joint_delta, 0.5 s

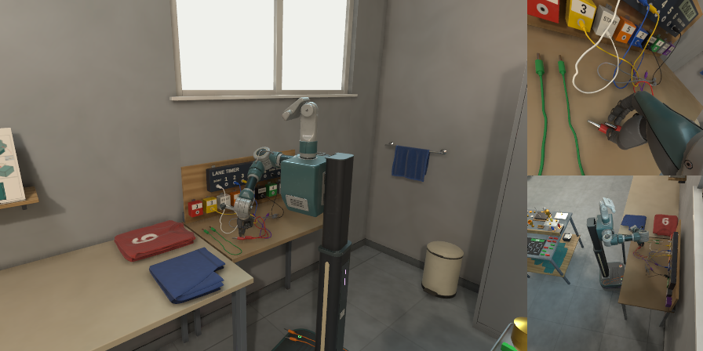R joints 91 0 -124 108 -110 94 -4, 411 35 837, 10 5 -99, 49 -87 0, 12, tips 15 33 124, 23 60 125, 6 61 125, -10 40 66, -22 39 59. Torso joints 707. Base. Camera -601 1145 1556, 59 -76 -26, -79 -61 0

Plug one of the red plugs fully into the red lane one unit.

R462513507489451511477488t502516495i499492498m500492497r500500497l501500498 B500500500
